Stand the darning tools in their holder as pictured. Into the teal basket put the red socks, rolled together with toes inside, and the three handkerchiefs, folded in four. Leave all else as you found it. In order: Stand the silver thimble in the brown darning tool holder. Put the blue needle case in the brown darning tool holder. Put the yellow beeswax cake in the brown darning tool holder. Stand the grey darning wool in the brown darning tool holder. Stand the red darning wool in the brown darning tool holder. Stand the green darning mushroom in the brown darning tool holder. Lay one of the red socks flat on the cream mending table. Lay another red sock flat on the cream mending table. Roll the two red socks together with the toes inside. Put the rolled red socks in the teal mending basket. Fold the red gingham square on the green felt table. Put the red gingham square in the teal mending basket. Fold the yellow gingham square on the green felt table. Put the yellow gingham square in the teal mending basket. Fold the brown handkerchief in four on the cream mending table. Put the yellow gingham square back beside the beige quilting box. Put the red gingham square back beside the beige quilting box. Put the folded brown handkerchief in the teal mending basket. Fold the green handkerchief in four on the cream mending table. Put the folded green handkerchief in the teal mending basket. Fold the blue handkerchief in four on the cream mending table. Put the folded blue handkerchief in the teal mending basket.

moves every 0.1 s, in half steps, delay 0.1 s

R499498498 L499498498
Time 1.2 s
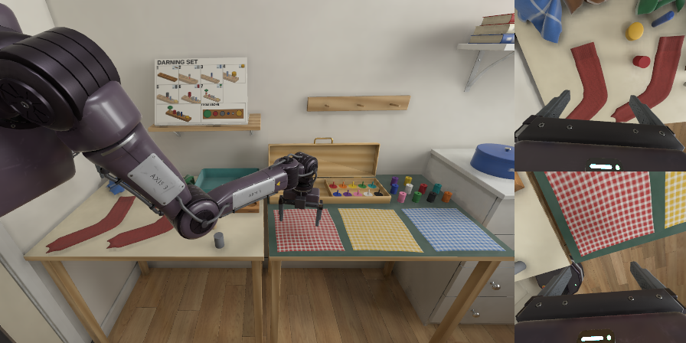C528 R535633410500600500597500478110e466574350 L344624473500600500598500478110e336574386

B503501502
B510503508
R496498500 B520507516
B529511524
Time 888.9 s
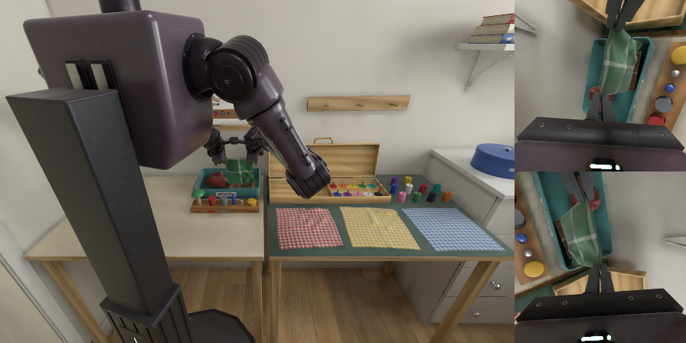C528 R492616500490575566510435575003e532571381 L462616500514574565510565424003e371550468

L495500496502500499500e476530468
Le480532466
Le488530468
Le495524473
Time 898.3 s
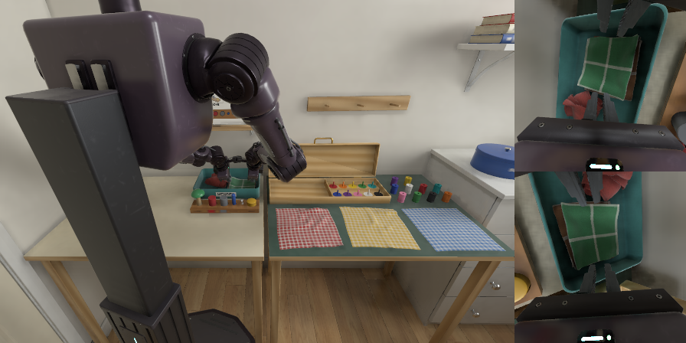C528 R492650511492586550506450587016e521572402 L463650511514585550507550413002e379576441

R497540483481498495500 L502540480480504502500
R498538480483498499500 L499536479482504501500
R499532482486500499500 L497532483487502501500
R499522487490500499500 L498526489491500501500
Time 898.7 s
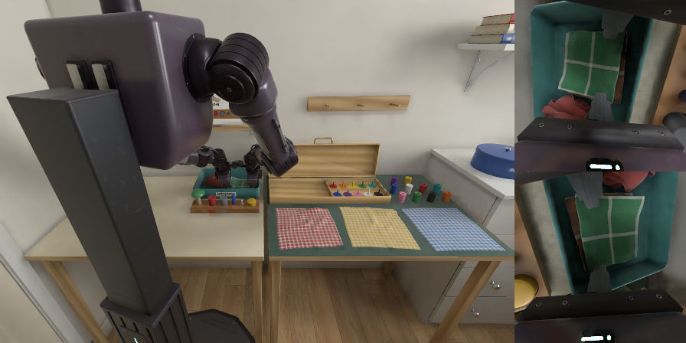C528 R491659507494592538504462592000e516570408 L463658508513592538504538407000e385577439

R499518491 L499518494495500499500
R500514496498500501500 L500512496
R499506498498500501500 L500506496
hold
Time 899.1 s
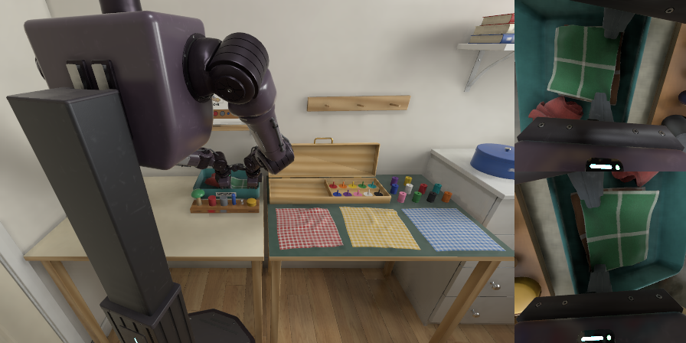C528 R491663506494594535504466594000e513570410 L463663507514593534504534406000e388577438

L499498498
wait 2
R500478500504500500500 L497478502503500501500
R500456504509500499500 L497458511507500500500
R499440510513500499500 L496452537514498501500
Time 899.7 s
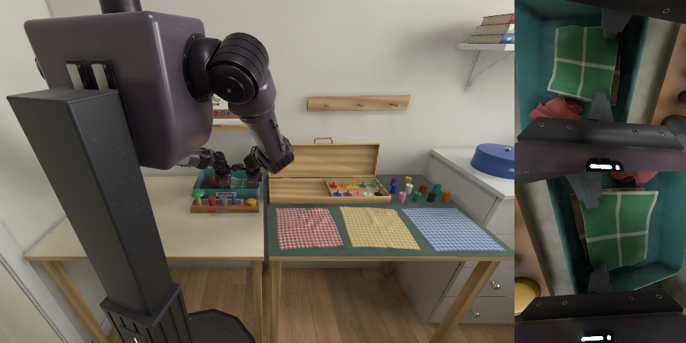C528 R491661507494593535503465594000e514570410 L463661507514593535504535406000e387577438

R499436510516502500500 L496458568521496499500
R500438504516502500500 L497472590525496499500
R501440497514500501500 L498490594525496499500
R503444482512500505500 L498508575521498499500
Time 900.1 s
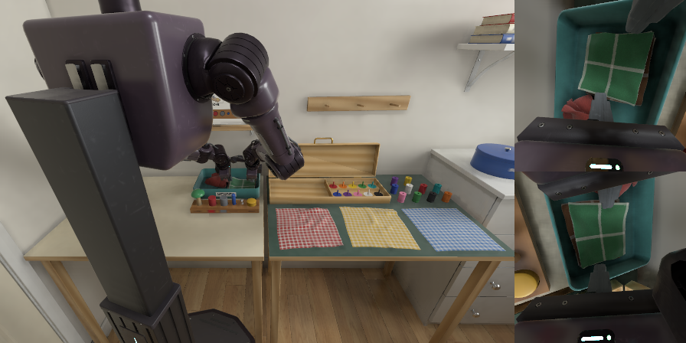C528 R491648509495589545504455589000e520571403 L463653520513587548506548412000e386574444

R507452473509502507500 L500518551516498500500
R506472478506500506500e511504471 L499526526512498500500
R501490490 L500528507504500500500
R498498497500500500500 L497518499
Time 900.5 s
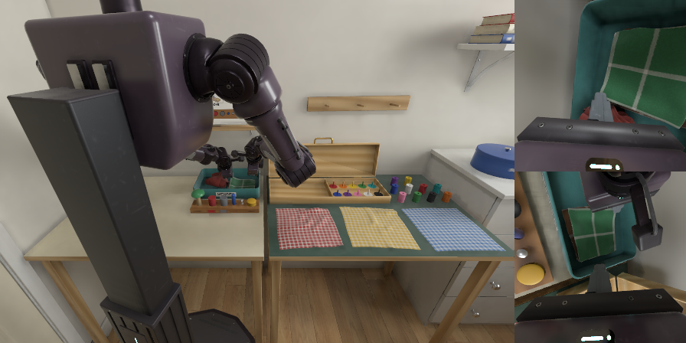C528 R492638505492585552506449586000e526572394 L463657533512580559507558419000e394571449

L497504499
hold
hold
L498508497
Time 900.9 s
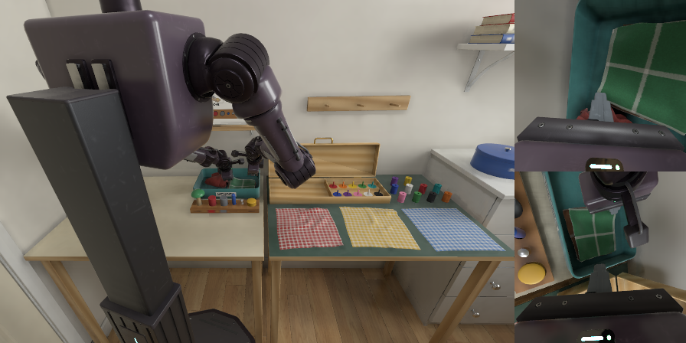C528 R492638505492585551506449586000e525572394 L463659534512580559507558419000e397570449

L499518498
L501512497
hold
L498486497
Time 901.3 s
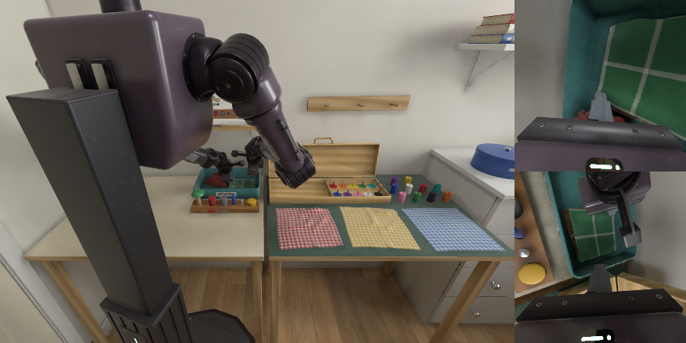C528 R492638505492585551506449586000e525572394 L463662534512580559507558419000e400569449

L495472496
L497458490
L497450483496500500500
L498446469493500500500
